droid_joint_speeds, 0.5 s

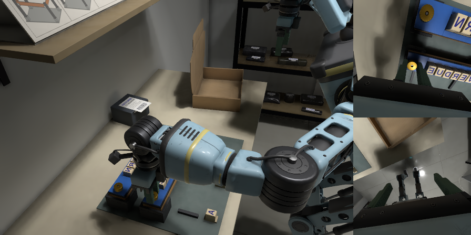R joints 151 34 -81 120 -56 98 -89, 348 -111 276, 0 0 -100, 0 -100 0, 110. L joints 128 75 -94 76 91 -92 -169, 498 588 88, 1 0 -100, 18 -98 0, 24. Torso joints 342. Base. Camera 174 972 694, 43 -69 -58, -87 -49 -4

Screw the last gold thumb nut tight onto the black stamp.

[0.00, 0.00, 0.00, 0.00, 0.00, 0.00, 0.00, 0.00, -0.01, 0.00, 0.02, 0.00, -0.01, -0.01, 0.25, 0.64, 0.000, 0.000, 0.000, 0.000]
